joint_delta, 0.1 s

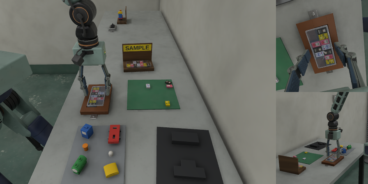R joints -48 27 -17 129 18 26 88, 339 202 850, 0 0 -100, -95 -33 -1, 70. Torso joints 350. Camera 661 -300 1272, -24 76 -60, 95 30 0

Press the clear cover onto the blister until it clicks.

R497499498498498504503500
